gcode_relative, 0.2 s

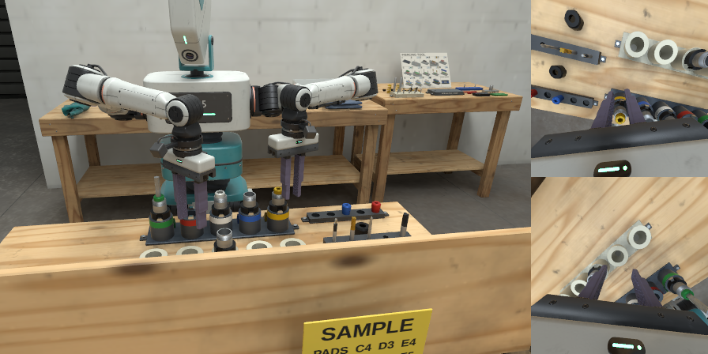R 515 -21 157, 0 -1 -100, -75 -66 1, 58. L 405 243 157, 0 0 -100, 38 -92 0, 25. Base. Camera 1347 31 611, -91 14 -39, 14 99 1

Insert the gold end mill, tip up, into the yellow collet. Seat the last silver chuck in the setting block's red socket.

T1 G91 G1 X9.6 Y42.8 Z-1.6
T2 G91 G1 X17.5 Y43.4 Z-6.4 A0.2 B0.1 C2.1 S25.4
